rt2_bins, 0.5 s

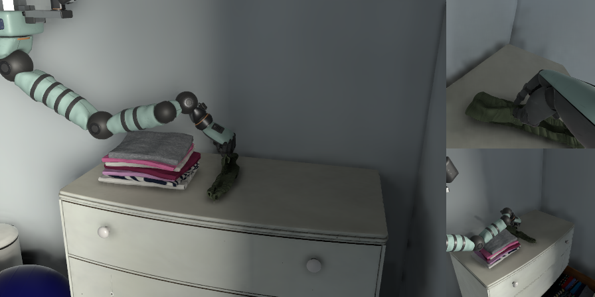R 746 105 926, 4 29 -96, 100 -7 2, 0, tips 15 34 124, 21 53 124, 5 45 63, -12 43 56, -28 40 51. Base. Camera 1130 -1313 1447, -26 91 -32, 96 27 1

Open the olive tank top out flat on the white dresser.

0 129 125 151 120 117 132 255 128 127 128 128 129 129 128 128 128 128 128 129 128 128 128 128 128 128
